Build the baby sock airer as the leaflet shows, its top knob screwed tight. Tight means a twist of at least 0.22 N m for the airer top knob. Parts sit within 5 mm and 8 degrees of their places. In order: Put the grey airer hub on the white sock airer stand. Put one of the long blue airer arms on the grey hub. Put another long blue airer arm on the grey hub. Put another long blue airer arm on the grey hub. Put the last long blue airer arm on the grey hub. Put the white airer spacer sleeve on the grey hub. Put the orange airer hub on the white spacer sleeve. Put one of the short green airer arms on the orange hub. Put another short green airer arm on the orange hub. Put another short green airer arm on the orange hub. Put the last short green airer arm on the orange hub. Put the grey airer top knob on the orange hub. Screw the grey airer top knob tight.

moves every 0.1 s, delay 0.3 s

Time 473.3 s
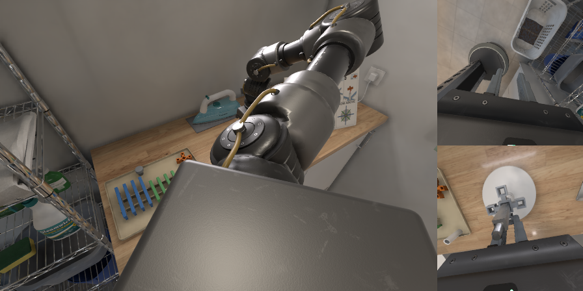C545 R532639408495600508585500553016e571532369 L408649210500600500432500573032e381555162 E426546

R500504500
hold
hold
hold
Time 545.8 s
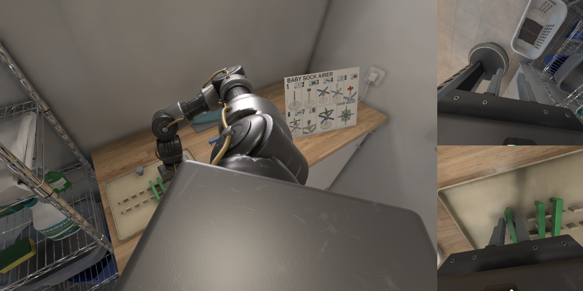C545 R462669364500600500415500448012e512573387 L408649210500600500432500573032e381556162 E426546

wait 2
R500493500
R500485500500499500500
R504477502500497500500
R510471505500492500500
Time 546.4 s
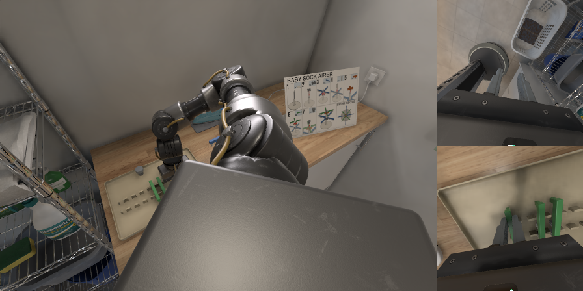C545 R462668364500600500415500448011e512573387 L409649210500600500432500573032e381555162 E426546

R522465512500481500500
R535461518500468500500
R544458523500457500500
R546457525500450500500
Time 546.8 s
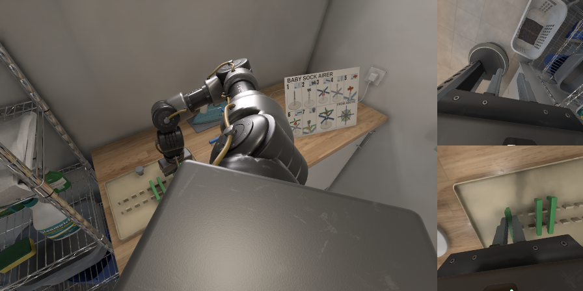C545 R466657367500600500422500437011e518566389 L409649210500600500432500573032e382556162 E426546

R545458525500447499500
R543459524500445499500
R541460524500445499500
R540461525500445500500
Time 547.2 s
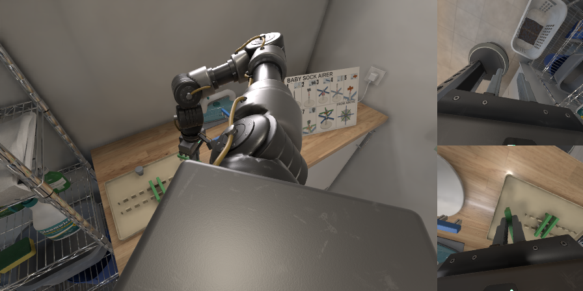C545 R484639376500600500477500403011e538547387 L408649210500600500432500573032e381556162 E426546

R541461527499445500500e537454475
R542461529500445500500e530453473
R542464531500449500500e525459474
R540468531500455500500
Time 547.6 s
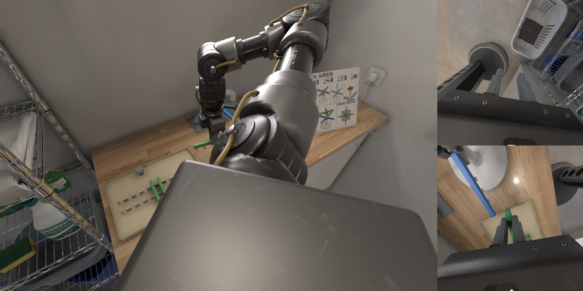C545 R501623386500600500551500414011e556530378 L409649210500600500431500573032e381555162 E426546

R535476528500465500500
R530482525501473500500
R522490519501483500500
R516495513500491500500
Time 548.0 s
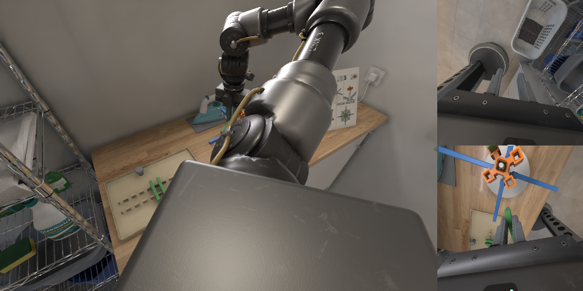C545 R517610398500600499592500461011e564516368 L408650210500600500432500573032e381556162 E426546

R509499507500496499500
R504501503
hold
hold
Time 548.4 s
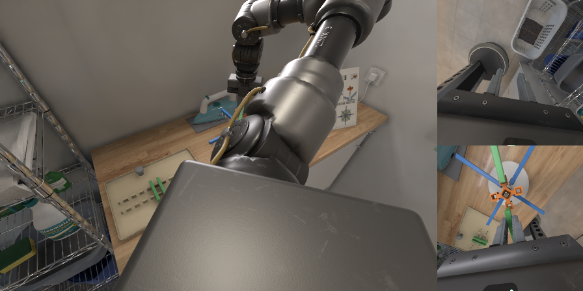C545 R524608404500600500597500477011e566513366 L408650210500600500432500573032e381556162 E426546

hold
R500501499
R500503498500500501500
R500504498
R501504499
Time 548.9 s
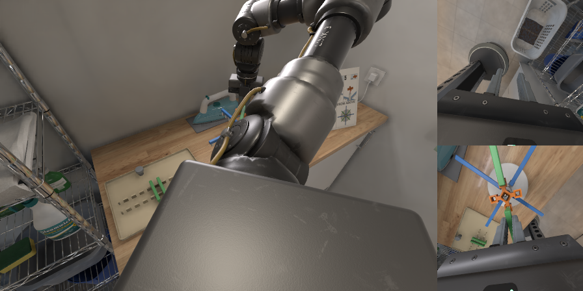C545 R525608404501600500597499477011e566513366 L408650210500600500432500573032e381556162 E426546

R500505500
R500505500
R500505500
R500505500
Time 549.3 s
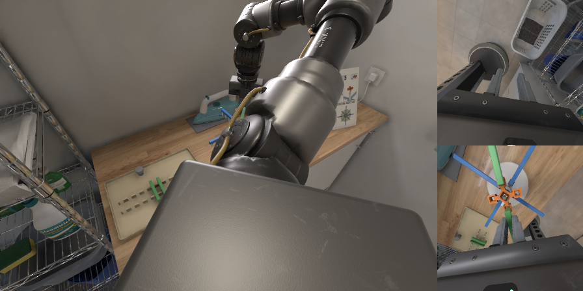C545 R525610404500600500597500477011e566514366 L408650210500600500432500573032e381556162 E426546

R500505500
R500504500
R500504500
R500505500
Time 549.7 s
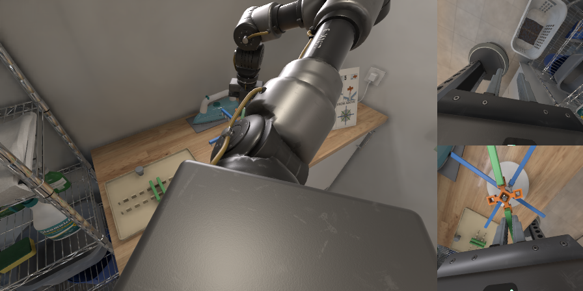C545 R525612404500600500597500477011e566515367 L408650210500600500432500573032e381556162 E426546

R500504500500500500510
R500502500
hold
hold
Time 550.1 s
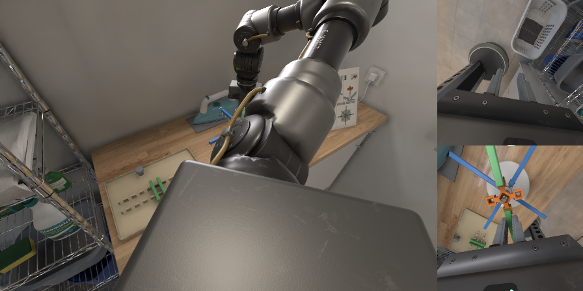C545 R525614404500600500597500477011e566516367 L408650210500600500432500573032e381556162 E426546

hold
hold
R500493499
R499486499
R493480496
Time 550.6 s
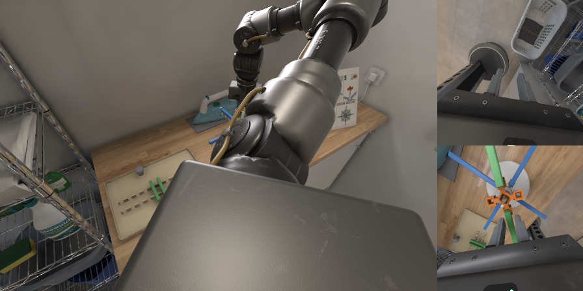C545 R525614404500600500597500477021e566516367 L408650210500600500432500573032e381556162 E426546

R484480492
R469490483500497500500
R458504475500493500500
R456525470500486500500
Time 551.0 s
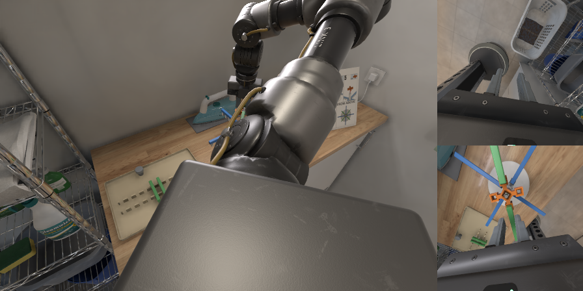C545 R522607402500600500597500477021e565513366 L408650210500600500432500573032e381556162 E426546

R462541468500481500500
R469552468499477500500
R473555469499475500500
R471555469500474500500
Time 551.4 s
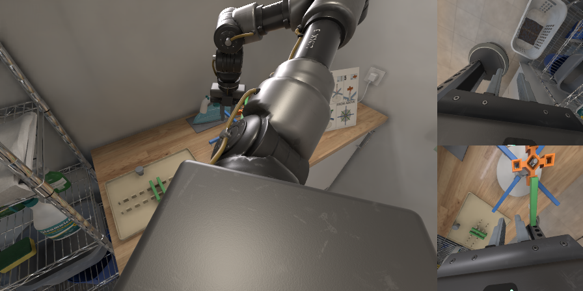C545 R506615392500600500600500494021e558519374 L409650210500600500432500573032e381556162 E426546

R466552469500474501500
R459546469500476501500
R453540470500479500500
R447533472501484500500
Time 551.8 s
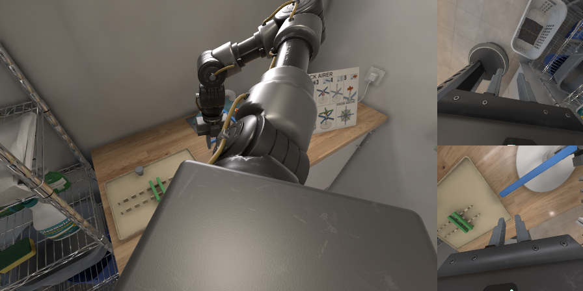C545 R493637379500600500596500529021e545537384 L408649210500600500432500573032e381556162 E426546

R444528472501490500500
R444523474e441548499
R446519476500499500500e441532496
R453514481e447517495
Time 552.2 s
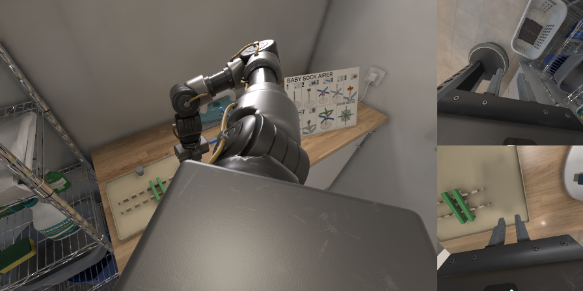C545 R472652368500600500586500551021e525563388 L408649210500600500431500573032e381556162 E426546

R462512484e457510494
R473510489e468504495
R482509493e478499497
R491506496e487499498
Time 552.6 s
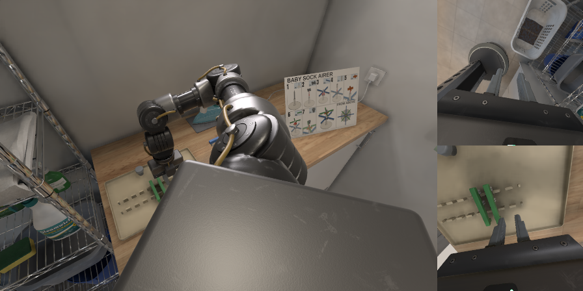C545 R453658360501600500585500552021e504572387 L409649210500600500432500573032e382555162 E426546

R496503498e495498500
hold
hold
hold
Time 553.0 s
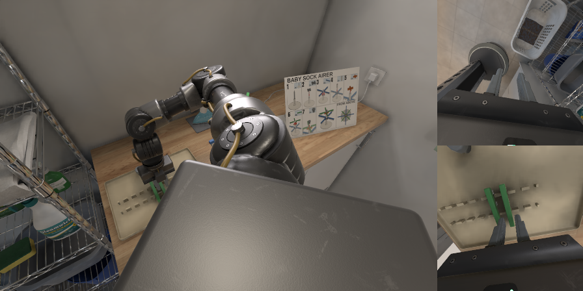C545 R448661358500600500586500552021e497572386 L409649210500600500432500573032e381555162 E426546

R500504500
R500508501
R499513501
R500516500
R500514500
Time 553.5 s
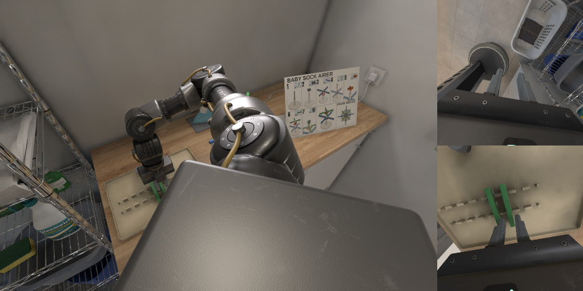C545 R448662358500600500586500552021e496573386 L408649210500600500432500573032e381555162 E426546

R500509500
R500504500
hold
R500500499
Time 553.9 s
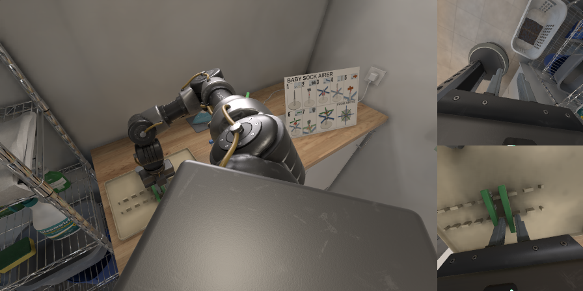C545 R447668358500600500586500552021e496575385 L409649210500600500431500573032e381555162 E426546

R500500499500500501479
hold
hold
hold
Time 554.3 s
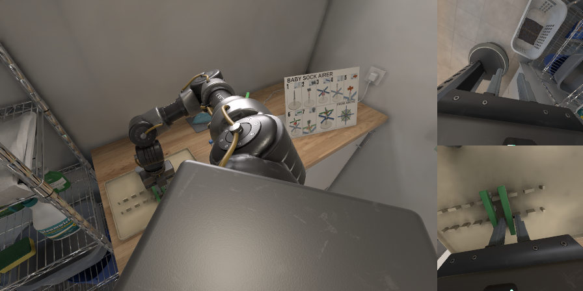C545 R447668358500600500586500552021e496575385 L408649210500600500431500573032e381555162 E426546

hold
hold
hold
hold
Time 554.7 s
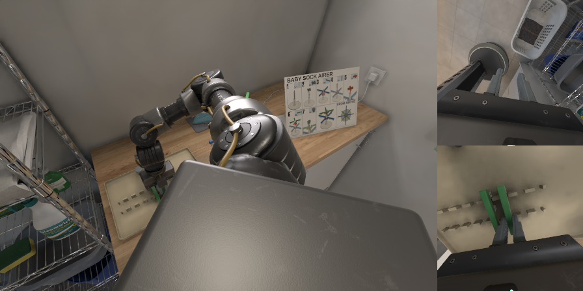C545 R447668358499600500586501552011e496575385 L409649210500600500432500573032e381555162 E426546

R500493500
R501485501
R505478503
R512475506e512480507
R526473513e525473509
R540472521500500499500e541470510
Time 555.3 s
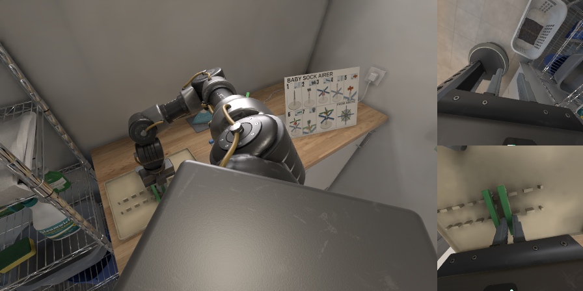C545 R448664358499600500586501552011e498573386 L409649210500600500432500573032e381555162 E426546

R550469526
R553465528
R552461527500502500500
R549457526500507500500
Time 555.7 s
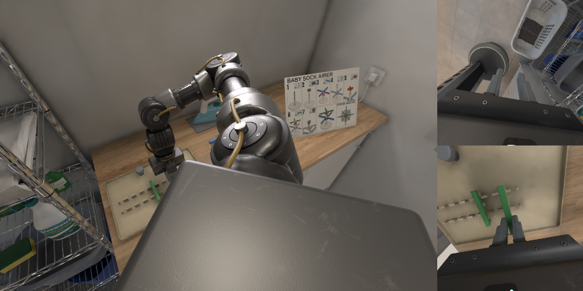C545 R463652366500600500586500552011e514562389 L409650210500600500432500573032e381556162 E426546

R544451524500520500500
R540449522499533499500
R535451519499541499500e540469484
R532453518500544499500e534460483
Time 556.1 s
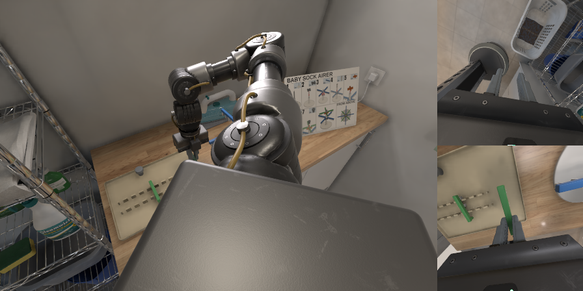C545 R482635376499600500591501541011e539548386 L408650210500600500431500573032e381556162 E426546

R531452519500549499500e531448479
R532451520500554500500e528437472
R536453523499557500500e522428465
R540459526500556500500e515429461
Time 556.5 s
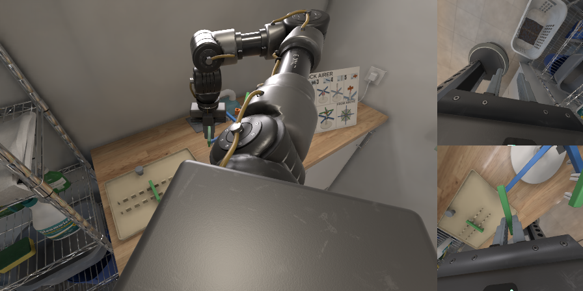C545 R496615384500600500598500481011e555532379 L408649210500600500432500573032e381555162 E426546

R546471531500556500500e516452466
R551486534500555500500
R553502537500552500500
R551513536500546500500
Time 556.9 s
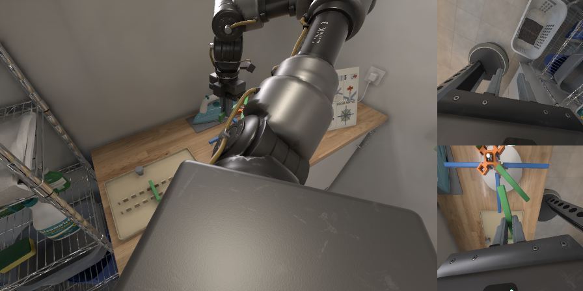C545 R513598394500600500555500417011e562507365 L408649210500600500432500573032e381556162 E426546

R543519529500536499500
R534520522500527499500
R522518514501516499500
R513515509501508499500
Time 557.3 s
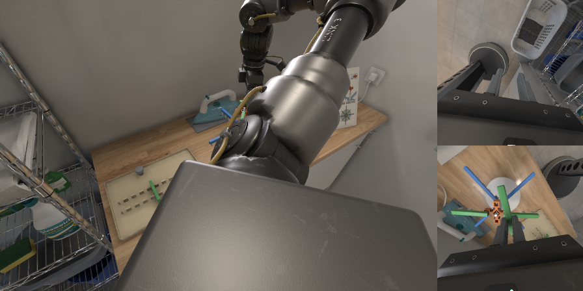C545 R533602407499600499493499400011e568509361 L408649210500600500432500573032e381556162 E426546

R506509504
R503505502
R501503500500500500500
hold
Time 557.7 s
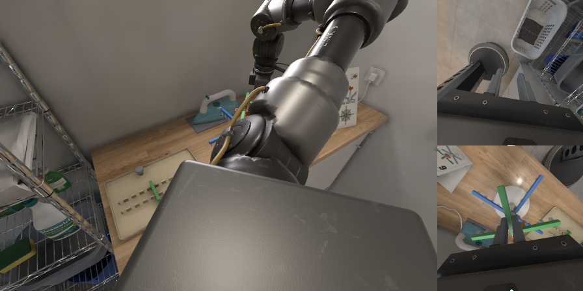C545 R540607412500600500477500403011e569513363 L409649210500600500432500573032e381556162 E426546

hold
hold
hold
R499503500
R499505499
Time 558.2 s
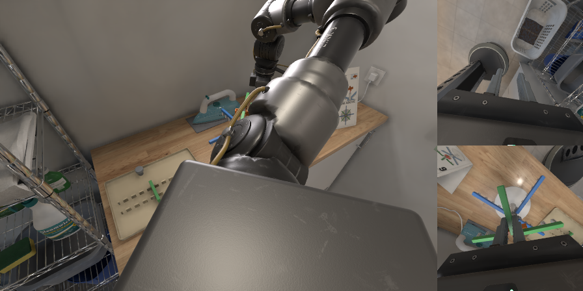C545 R540608412500600500477500403011e569513363 L408649210500600500431500573032e381556162 E426546

R500506499
R500505500
R500505500
R500506500
R500506499
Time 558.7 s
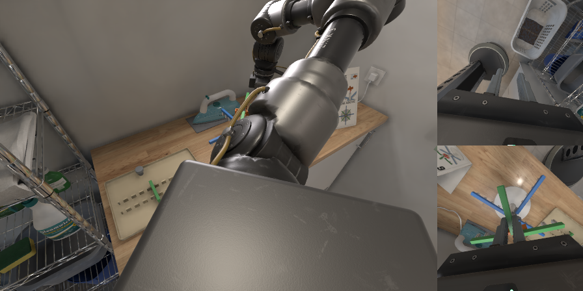C545 R540610412500600500477500403011e569514364 L408649210500600500432500573032e381556162 E426546

R500506500
R500505500
R500504500500500500510
hold
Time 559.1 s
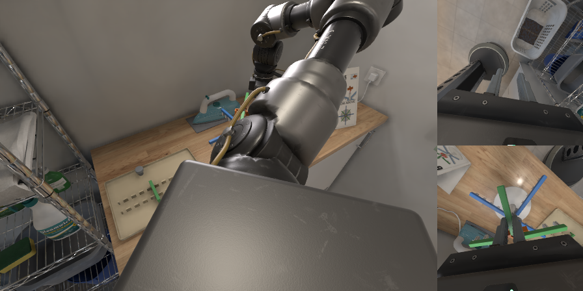C545 R540612412500600500477500403011e569516364 L408649210500600500432500573032e381556162 E426546

hold
hold
hold
hold
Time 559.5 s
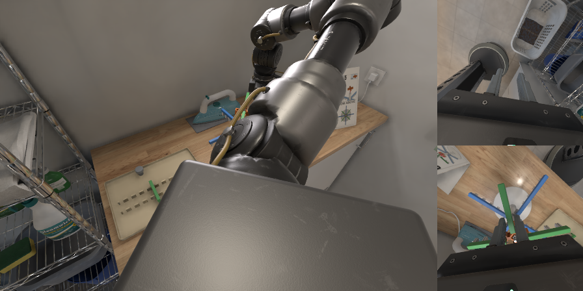C545 R540614412500600500477500403021e569516364 L408649210500600500432500573032e381556162 E426546

R500494500
R499486499
R495476494
R487470487
R473474475
R461484464
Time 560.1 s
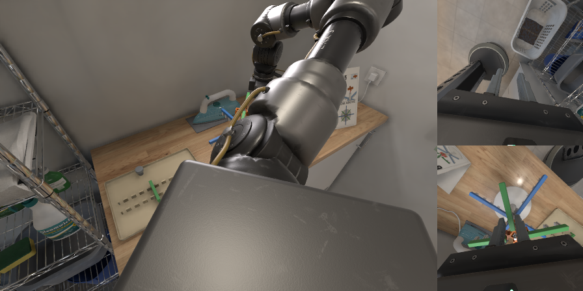C545 R540610411500600500477500403021e569513363 L408649210500600500432500573032e381556162 E426546

R453498458499494500500
R450510457499485500500
R452524461499475500500
R454535464499466501500
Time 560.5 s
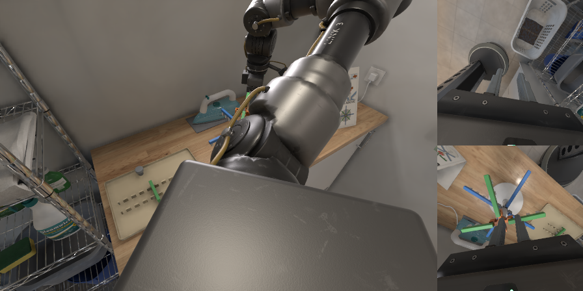C545 R528601401500600501478501403021e569510362 L408649210500600500431500573032e381556162 E426546

R458544468499460501500
R461549472500456501500
R463552477500453500500
R463554479500450500500
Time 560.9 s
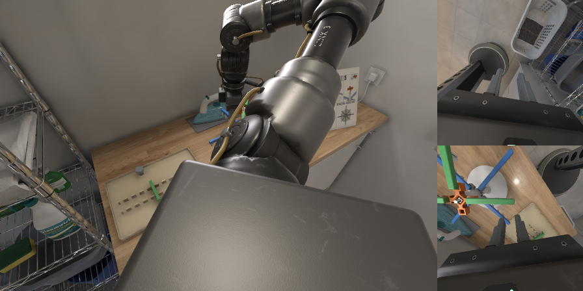C545 R508612386500600500516500401021e560518372 L408649210500600500432500573032e381556162 E426546

R463554480500450500500
R460552480500450501500
R456546479500450501500
R452540477500451501500
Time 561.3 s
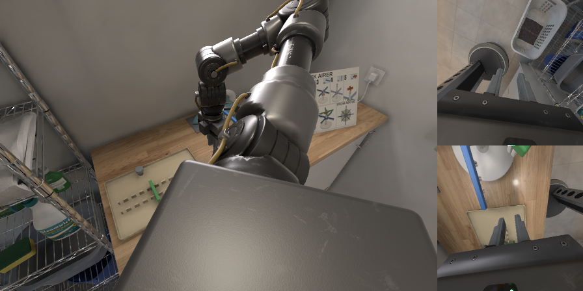C545 R493633376500600500574499433021e543538385 L408649210500600500432500573032e381556162 E426546

R447533475501453500500e446561502
R443525475501457500500e440550497
R441517475501462500500e435534494
R446512477501469500500e439517493
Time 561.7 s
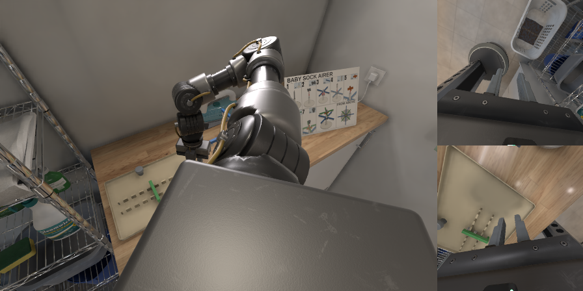C545 R475652368500600499600500495021e524564388 L408649210500600500431500573032e381556162 E426546

R453507480500478501500e448505493
R462505484500486501500e457499493
R473504488e468497494
R482504492e477497495
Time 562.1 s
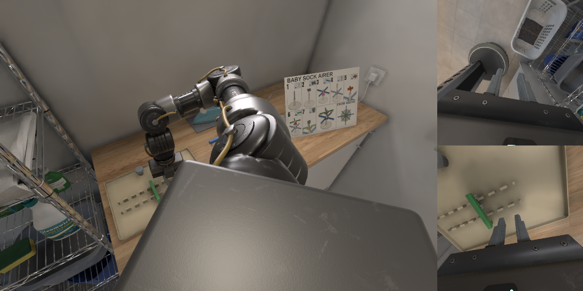C545 R455659359500600500591500541021e505573387 L409649210500600500432500573032e381556162 E426546

R491503496500500500500e487497497
R496502498e493496499
R499501500
hold
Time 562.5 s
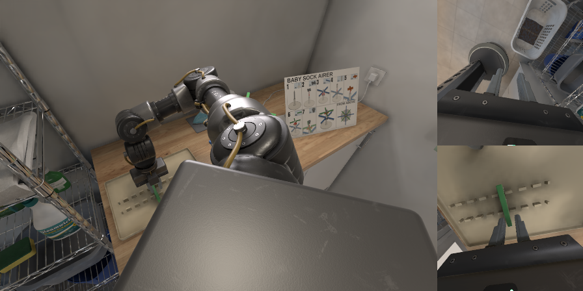C545 R441661354500600500585500552021e489572384 L409649210500600500432500573032e381556162 E426546

hold
hold
R500504500
R501508500e498500499
R501514499e496500499
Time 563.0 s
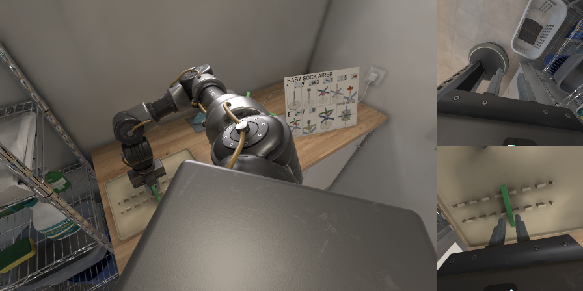C545 R441661354500600500585500552021e488571384 L408649210500600500432500573032e381556162 E426546

R500516500e496503498
R500514500e497504498
R501509500e499504498
R500504500
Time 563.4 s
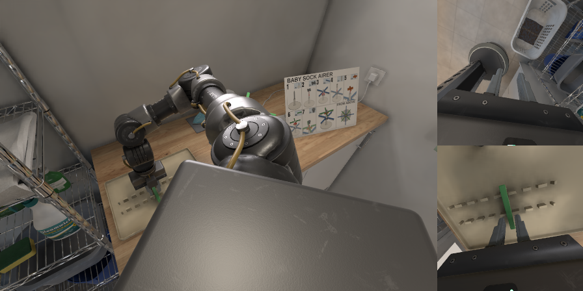C545 R441664354500600500585500552021e488572384 L408649210500600500431500573032e381556162 E426546

hold
hold
R500500499500500500479
hold
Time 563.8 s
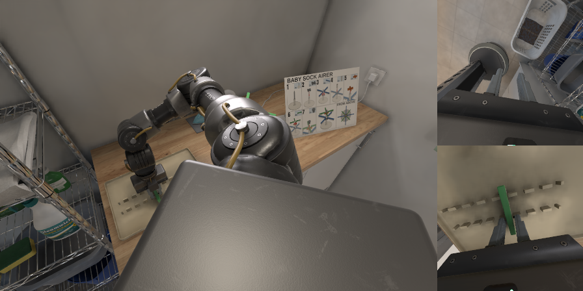C545 R441669354500600500585500552021e487573383 L408650210500600500431500573032e381556162 E426546

hold
hold
hold
hold
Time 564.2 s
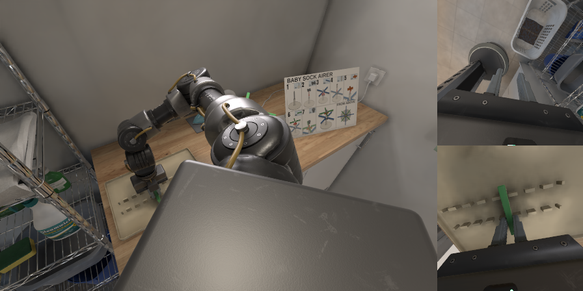C545 R441669354500600500585500552012e487573383 L409650210500600500432500573032e381556162 E426546

R501493500
R501486501
R504479502
R510476504
R525476510501496500500
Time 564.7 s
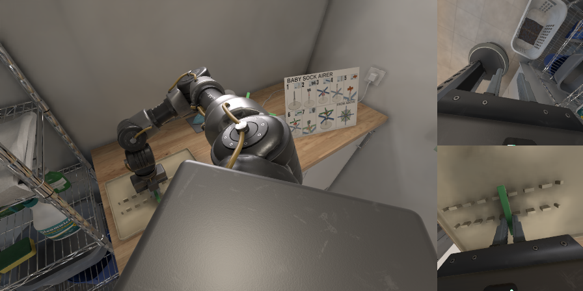C545 R441666354500600500585500552011e488572384 L409650210500600500432500573032e381556162 E426546

R540479516500490500500
R552481521500484500500
R558482524500479500500
R561481525500475499500
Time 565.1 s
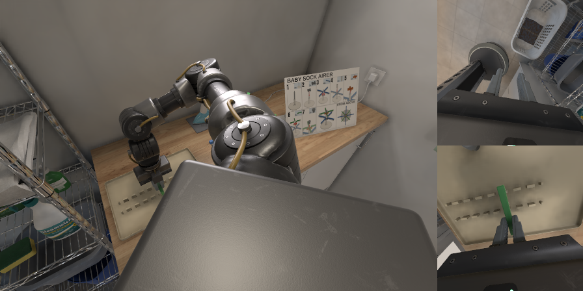C545 R450657358500600500582500557011e498566388 L409650210500600500432500573032e382556162 E426546

R560480524500473499500
R559477524500473499500
R556473525499474500500
R551466526499477500500
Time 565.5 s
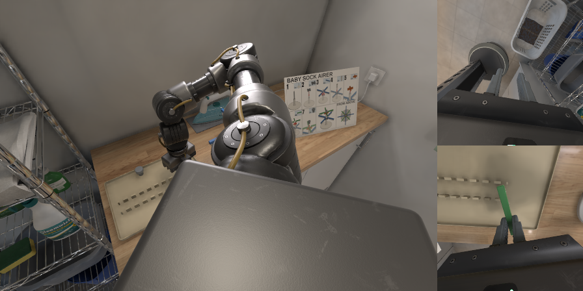C545 R474649367500600500559500581011e524556389 L408650210500600500432500573032e381556162 E426546

R546460528500479500500
R537455532500486499500e545472480
R528453537500493499500e531465482
R522456544e517459485
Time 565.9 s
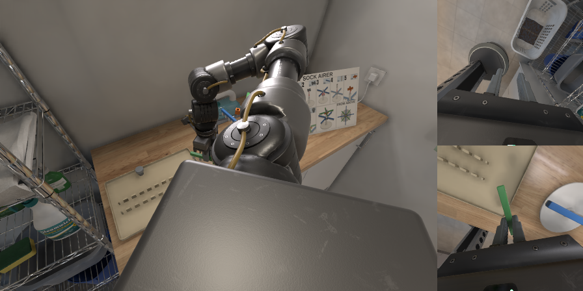C545 R495636378499600500529500596011e551544382 L408650210500600500431500573032e381556162 E426546

R519461549e505456488
R518467551e496458491
R517473550e490466495
R515480543e488474497
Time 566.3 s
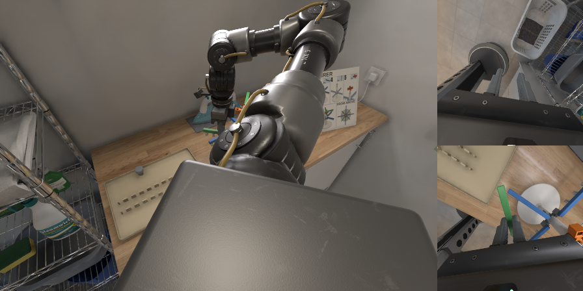C545 R506618394500600499523500597011e560528376 L408649210500600500432500573032e381556162 E426546

R513485537e489482499
R510491528
R507495519
R504499510
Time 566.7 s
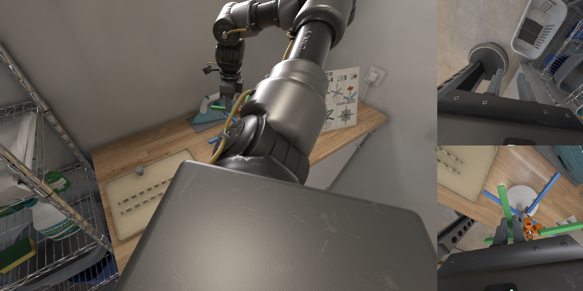C545 R513609412500600499523501597011e555517374 L408649210500600500432500573032e381556162 E426546

R502500505
hold
hold
hold
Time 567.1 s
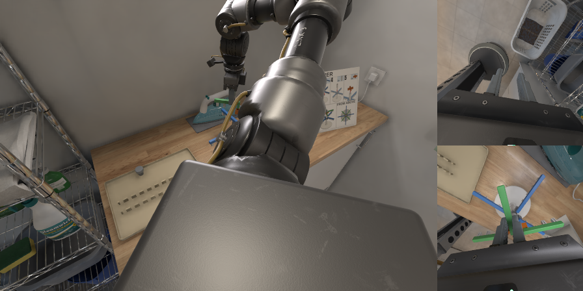C545 R515608418500600500523500597011e553517375 L408649210500600500432500573032e381556162 E426546

R500501500
R500503500
R500505500
R500505500
R500505500
R500505499
